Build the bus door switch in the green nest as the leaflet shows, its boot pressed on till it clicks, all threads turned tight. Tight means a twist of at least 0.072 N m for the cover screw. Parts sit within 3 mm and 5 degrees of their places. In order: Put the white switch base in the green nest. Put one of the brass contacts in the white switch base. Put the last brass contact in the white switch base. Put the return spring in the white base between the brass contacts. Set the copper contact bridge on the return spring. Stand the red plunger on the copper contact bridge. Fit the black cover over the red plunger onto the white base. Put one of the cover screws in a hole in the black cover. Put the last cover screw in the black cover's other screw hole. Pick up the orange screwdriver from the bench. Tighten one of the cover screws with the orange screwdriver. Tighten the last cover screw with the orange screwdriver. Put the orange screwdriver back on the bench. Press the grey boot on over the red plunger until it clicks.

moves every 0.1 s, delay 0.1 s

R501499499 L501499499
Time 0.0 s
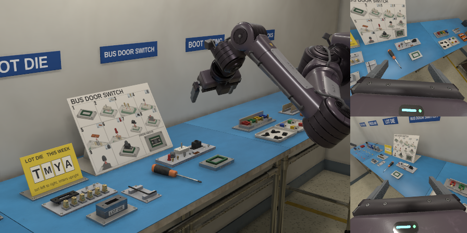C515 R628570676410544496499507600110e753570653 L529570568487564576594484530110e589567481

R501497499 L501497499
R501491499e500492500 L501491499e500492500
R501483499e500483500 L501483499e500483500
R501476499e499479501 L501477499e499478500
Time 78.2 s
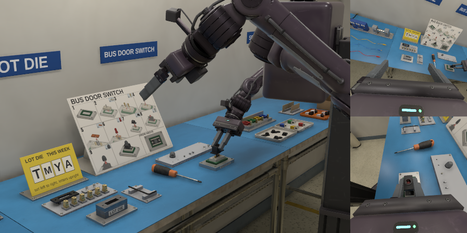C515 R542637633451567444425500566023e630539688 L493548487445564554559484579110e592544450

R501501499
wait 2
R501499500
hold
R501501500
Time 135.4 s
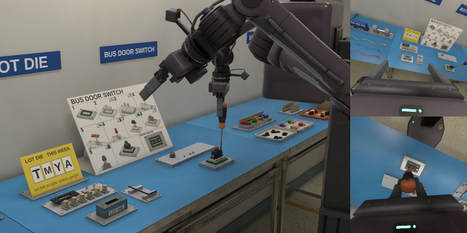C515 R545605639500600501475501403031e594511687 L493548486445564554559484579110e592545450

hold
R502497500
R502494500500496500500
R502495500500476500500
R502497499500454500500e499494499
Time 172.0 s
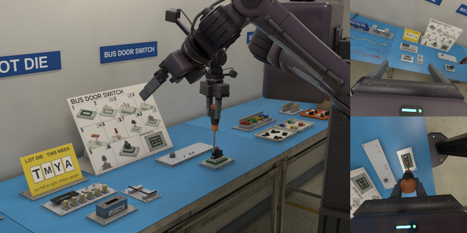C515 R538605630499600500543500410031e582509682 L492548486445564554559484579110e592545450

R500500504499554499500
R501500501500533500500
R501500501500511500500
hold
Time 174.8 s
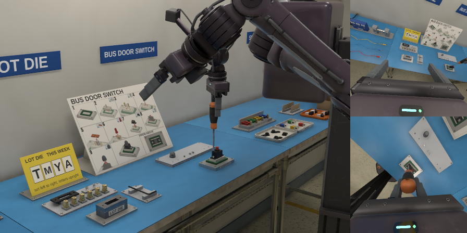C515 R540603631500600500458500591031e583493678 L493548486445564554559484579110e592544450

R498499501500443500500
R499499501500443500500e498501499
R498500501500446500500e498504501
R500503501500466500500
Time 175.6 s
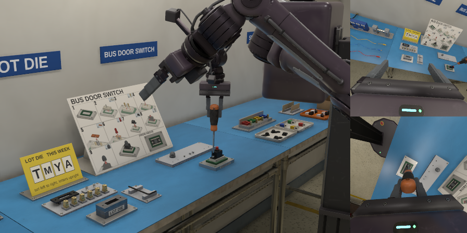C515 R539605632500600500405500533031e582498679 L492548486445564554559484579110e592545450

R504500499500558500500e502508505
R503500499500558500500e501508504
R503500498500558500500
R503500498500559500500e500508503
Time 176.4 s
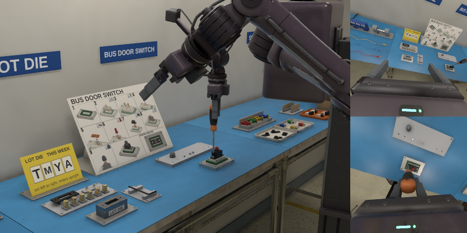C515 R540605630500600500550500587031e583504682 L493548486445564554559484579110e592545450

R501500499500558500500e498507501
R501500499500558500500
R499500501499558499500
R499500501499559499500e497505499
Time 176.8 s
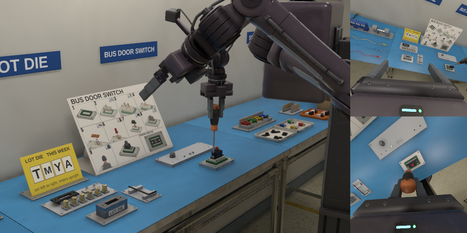C515 R539605629499600500599501517031e583508683 L492548486445564554559484579110e592545450

R499501501500559499500
R499501501500558499500e495496496
R499501502500558499500
R501501502500558500500e499504500
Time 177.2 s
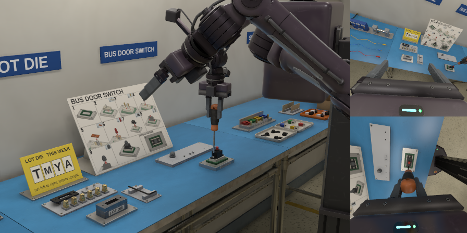C515 R538605629500600499575500434031e582508682 L493548486445564554559484579110e592545450

R501501502500558500500e500503501
R501501502500558500500e498495498
R502501502500554500500
R502501501500534500500
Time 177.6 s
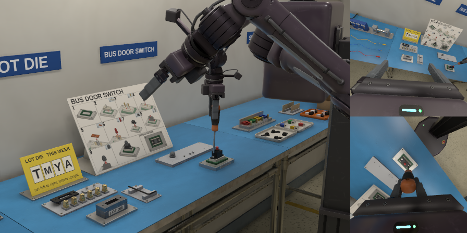C515 R538605630499600500498500400031e582508682 L493548486445564554559484579110e592545450

hold
hold
R502501501499500500500
hold
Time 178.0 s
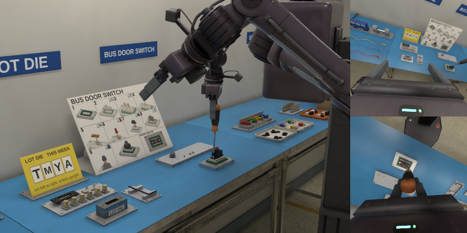C515 R538605630500600500478500403031e582509683 L493548486445564554559484579110e592545450

hold
R502497501
R500493500500495499500
R501494499500475500500e498492497
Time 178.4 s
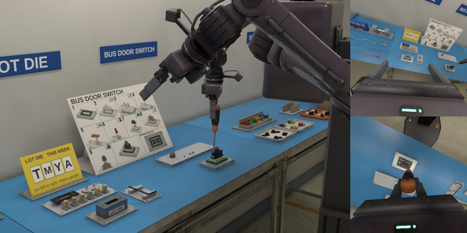C515 R538604631500600500478500402031e583508683 L492548486445564554559484579110e592545450

R501497498500453500500e497490496
R503499498500444500500
R502499498500443500500e498493498
R504499499500442501500
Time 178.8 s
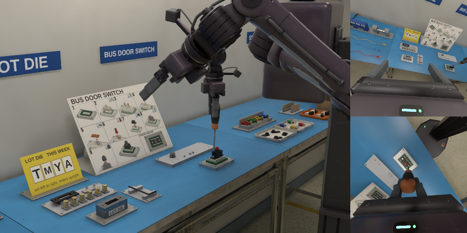C515 R538603630500600500545499411031e582505681 L492548486445564554559484579110e592545450

R504499500500442501500e499490496
R504500500500443500500e498489495
R503499500500443500500e498490495
R503499500500442500500
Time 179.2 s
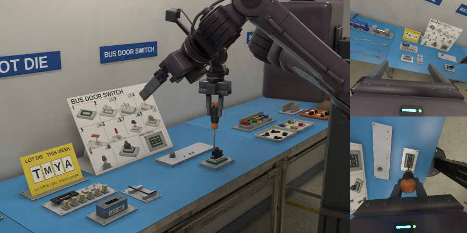C515 R539603629500600500597500477031e582500680 L493548486445564554559484579110e592545450

R505499502500442501500
R505500502500442501500e501491496
R504500503500443501500e500489495
R502499502500443500500e499490495
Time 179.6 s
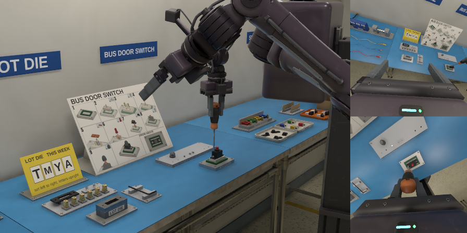C515 R540603630500600500580500560031e582496679 L493548486445564554559484579110e592544450

R502499502500442500500
R501499503500442500500
R502499503500442501500e503501502
R502499503500442501500
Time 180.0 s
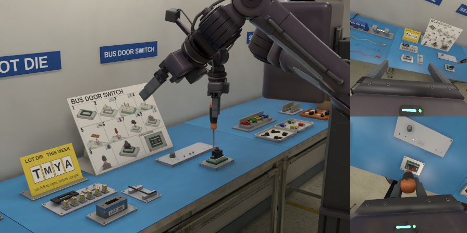C515 R540603631500600500505500600031e583494678 L492548486445564554559484579110e592545450

R500500503500442500500
R500500503500442500500e499503500
R498499501500442500500
R499499501500443501500e500501500
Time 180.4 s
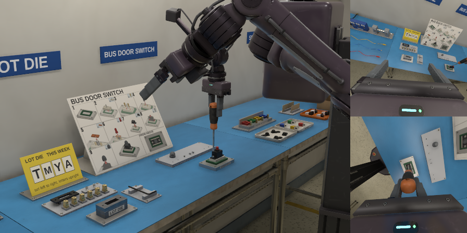C515 R540603632500600500426500568031e583494678 L493548486445564554559484579110e592545450

R500500502500447501500e500505501
R500503501500466500500
R502506501500492500500
R503505500500522500500
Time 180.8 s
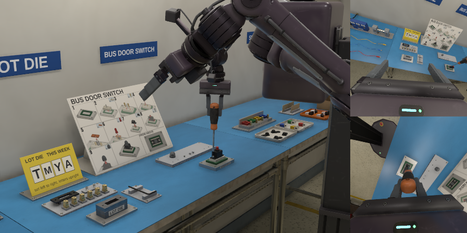C515 R539604632500600500401500513031e582496678 L493548486445564554559484579110e592545450

R504502500500545500500
R504501500500555500500
R504501499500557500500
R503501499500557500500e500507503
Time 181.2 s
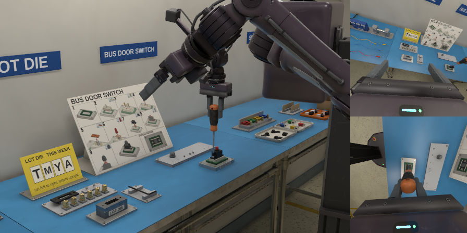C515 R540605632500600500429500571031e583501681 L493548486445564554559484579110e592545450

R503501499500557500500
R503501498500557500500
R502501498500557500500e499508502
R502501498500557500500
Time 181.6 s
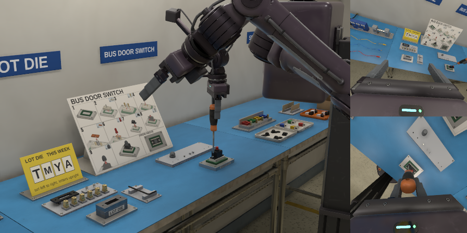C515 R540605630500600500507500600031e583504682 L493548486445564554559484579110e592545450

R501501498500558500500e497503500
R501501499500558500500
R501501499500557500500e497506500
R499501500500557499500
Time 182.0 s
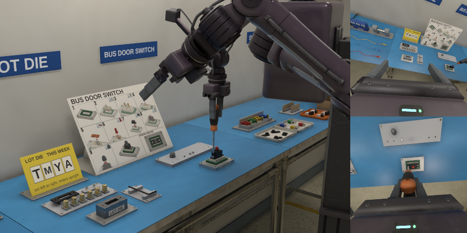C515 R540605629499600500580501560031e583506682 L493548486445564554559484579110e592544450

R499501500500557499500e497507501
R500501500500557500500
R500501501500557500500e498507500
R499501501500557499500e497498499
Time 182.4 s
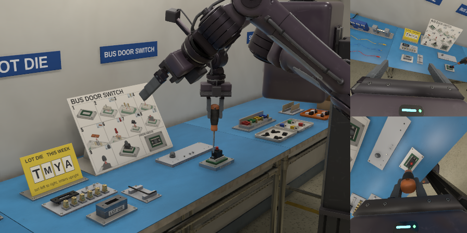C515 R539605629499600500598501479031e582509683 L492548486445564554559484579110e592544450

R499501502500557499500e497495498
R501501502500557500500
R501501502500558500500e500506501
R502501502500557500500e499498499
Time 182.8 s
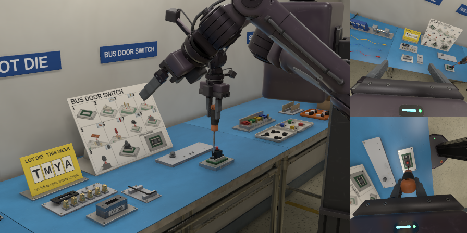C515 R538605630499600500548500412031e582509682 L492548486445564554559484579110e592545450

R500501502500553499500e498495499
R501501503499533499500
R503501501500512500500
hold
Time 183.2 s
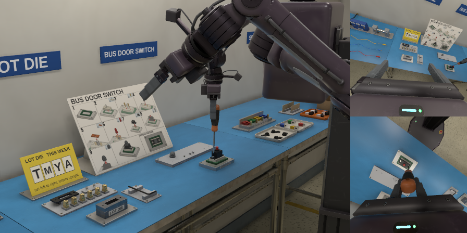C515 R537605631500600500489500401031e582508682 L492548486445564554559484579110e592545450

hold
R502497500
R501494501499496499500
R502494499500476500500e499493498
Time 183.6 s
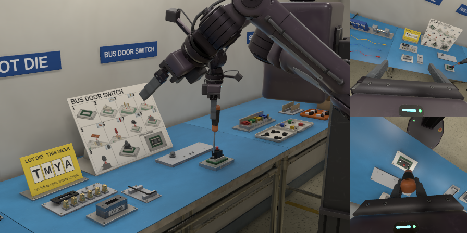C515 R538604630500600500489500401031e582508682 L493548486445564554559484579110e592545450

R502497498500454500500e498489497
R502499498500444500500
R502500499500443500500
R504499499500443501500e499490496
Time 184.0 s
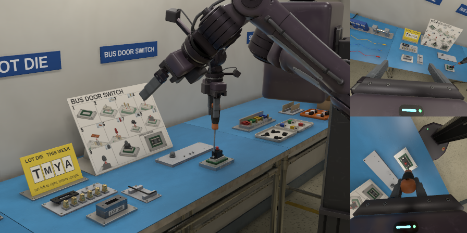C515 R538603629500600500554500416031e582504681 L493548486445564554559484579110e592545450

R505499500500442501500
R504499500500442500500
R504500501500442500500e498492495
R503499501500442500500e499490496
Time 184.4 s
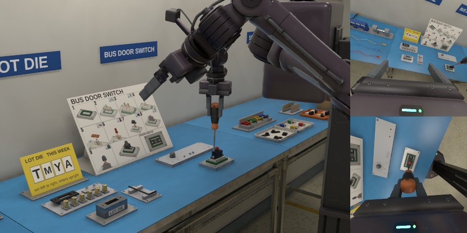C515 R539603629500600500599500487031e582500680 L493548486445564554559484579110e592545450

R503499501500443500500
R505500502500443501500e502491497
R504500503500442501500e502491497
R503499503500442501500e501491496
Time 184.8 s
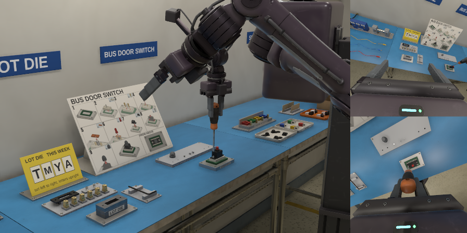C515 R540603630500600500574500568031e582496678 L492548486445564554559484579110e592545450

R502499503500442500500
R501499503500442500500e500499499
R501499503500443500500
R501499503500443501500
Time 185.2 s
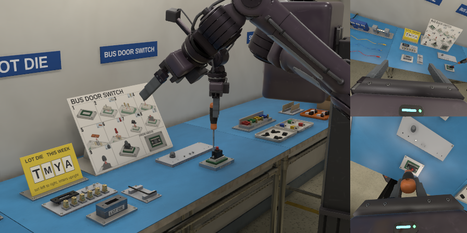C515 R540603631500600500495500600031e583494678 L493548486445564554559484579110e592545450

R501500503500442501500e501503501
R499499502500442500500
R499499502500443500500
R498499501500443500500e499504501
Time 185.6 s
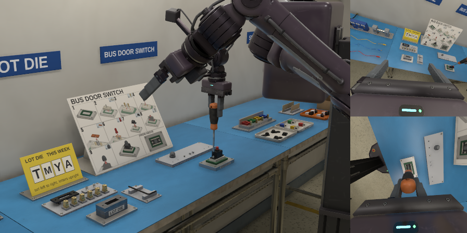C515 R539603632500600500420500560031e583494677 L493548486445564554559484579110e592545450

R498500500500446500500
R499504500500466500500
R503506501500492501500
R505505500500523501500
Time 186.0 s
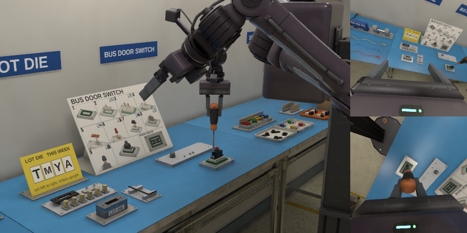C515 R538604632500600500400500502031e582496678 L492548486445564554559484579110e592545450

R504501500500546500500
R504501501499556500500
R504501500499559500500
R504501498500560500500e499508503
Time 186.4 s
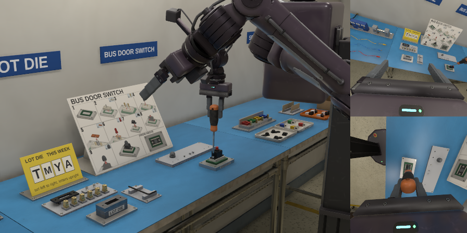C515 R540605632500600499423500564031e584500681 L493548486445564554559484579110e592545450

R503501498500560500500e497506500
R503501498500559500500
R502501498500559500500
R502501498500559500500
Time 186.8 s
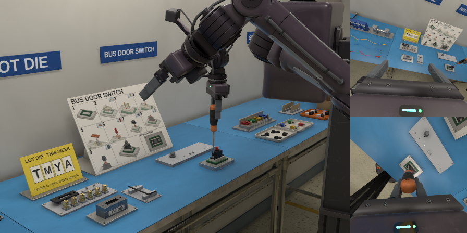C515 R540605630500600500501500600031e583504682 L493548486445564554559484579110e592545450

R501501500499559500500e498503499
R501501500499559500500
R501501499500560500500
R499501498501560499500e494506499
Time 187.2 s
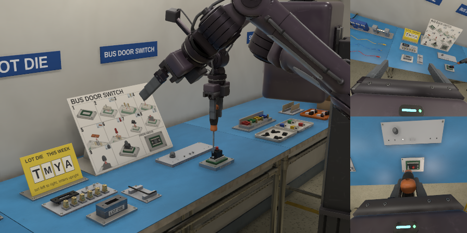C515 R540605630499600499578501563031e583506682 L493548486445564554559484579110e592544450

R499501499500559499500
R499501500500559499500
R500501500500559500500e498508501
R500502501500559500500e497497498
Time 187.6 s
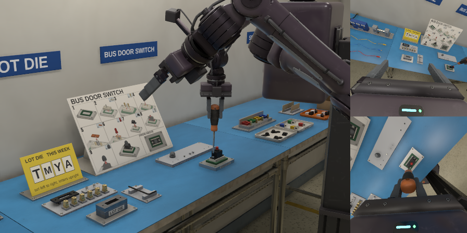C515 R538605629500600500598500479031e582509682 L492548486445564554559484579110e592545450

R500501503499559500500e499496498
R501501503499559500500
R500502502500559499500e499507502
R500502502500558499500
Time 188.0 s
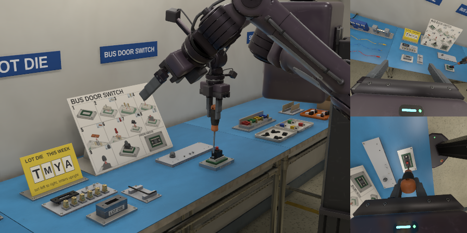C515 R538605630499600500546500411031e582509682 L493548486445564554559484579110e592545450

R500502502500554499500e498496499
R502502503499535500500
hold
hold
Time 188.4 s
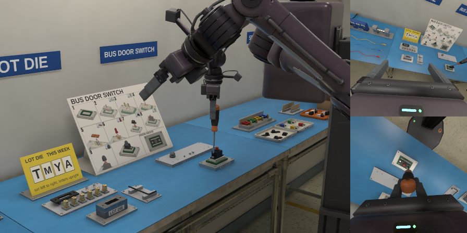C515 R537605631500600500485500401031e583509683 L492548486445564554559484579110e592545450

hold
R502498500
R502494500500496500500
R501494500500476500500e498490496
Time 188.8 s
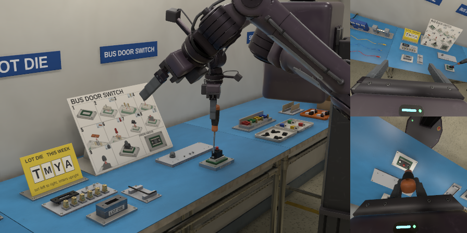C515 R537605631500600499485499401031e583508683 L492548486445564554559484579110e592545450

R502497498500454500500
R503499496501444500500
R503500496501443500500
R503499499500443500500e499491497
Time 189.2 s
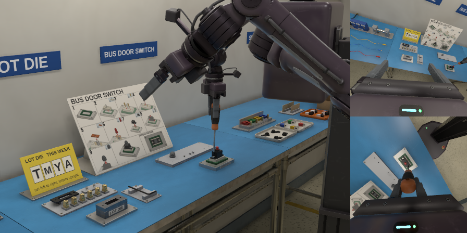C515 R538604629500600500551500414031e581505681 L493548486445564554559484579110e592545450

R504499500500443500500
R505499501500442501500e501490497
R504499501500442500500e500489497
R504499501500442500500e500491497
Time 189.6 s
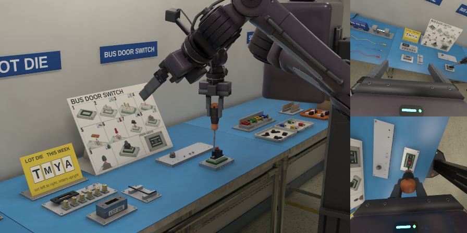C515 R539603629500600500599500483031e581500680 L492548486445564554559484579110e592545450

R504500501500442500500e501492498
R503500501500442500500e500491497
R502499502500443500500
R504499504500443501500
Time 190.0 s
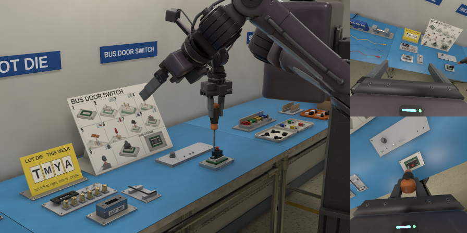C515 R540604629500600500576500565031e581497678 L493548486445564554559484579110e592545450

R504499504500442501500e502490496
R501500503500442500500e500496498
R500499503500442500500
R500499502500443500500
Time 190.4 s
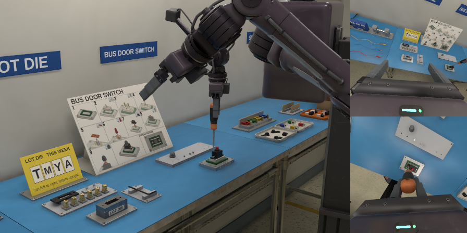C515 R540604631500600500499500600031e582495678 L493548486445564554559484579110e592545450

R500499503500443500500e501503502
R499500502500442500500
R501500502500442501500
R501499502500442501500e501504502
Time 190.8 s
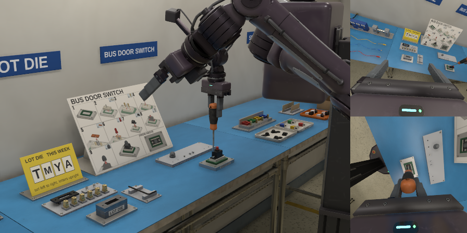C515 R539604632500600500422500563031e583494678 L492548486445564554559484579110e592545450

R498499500500446500500
R499503501500467500500
R501506501500492500500
R503505500500522500500
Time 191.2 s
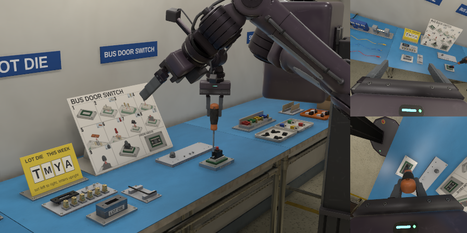C515 R539605632500600500400500507031e582496678 L493548486445564554559484579110e592545450

R503502500500546500500
R505502499500557501500
R504502499500559501500e502510505
R503502500499560500500e502509504
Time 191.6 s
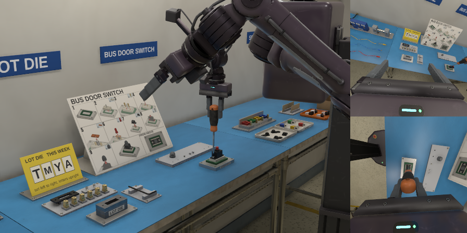C515 R540605631500600500426500567031e582500680 L493548486445564554559484579110e592545450

R502502500499559500500
R502502499500559500500
R502502499500559500500e499510502
R503502498500560501500
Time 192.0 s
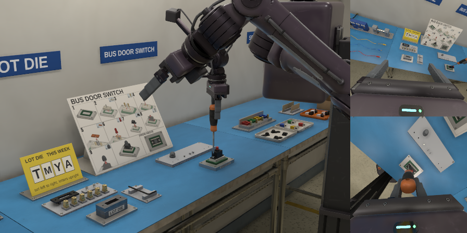C515 R540605631501600499505501600031e583504682 L493548486445564554559484579110e592544450

R502502497501560501500e496503499
R500502499500559500500
R498502499500559499500e495505499
R500502499500559500500
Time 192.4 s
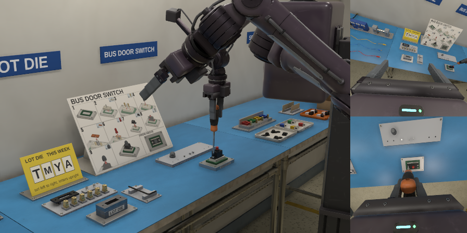C515 R540605630500600499580501560031e582506682 L493548486445564554559484579110e592545450

R500502500500559500500
R499502501500559500500e498509501
R499502501500560500500
R500502502500559500500e497498497
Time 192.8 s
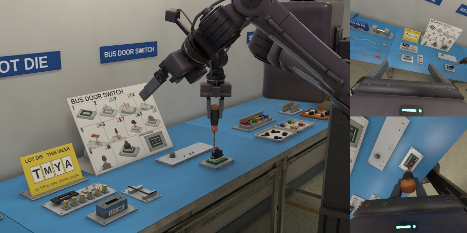C515 R539605629500600500597500476031e582510682 L493548486445564554559484579110e592544450

R500502502500559500500
R500502502500559500500e498502499
R501502502500559500500
R501502503500560500500
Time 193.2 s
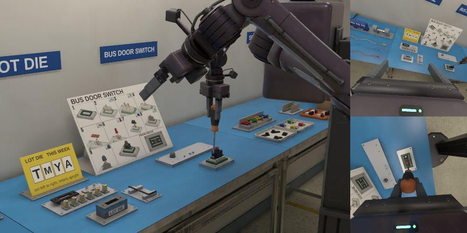C515 R538605630500600500543500410031e582509682 L493548486445564554559484579110e592544450

R502502504499556500500e502508501
R502502503499535500500
hold
hold
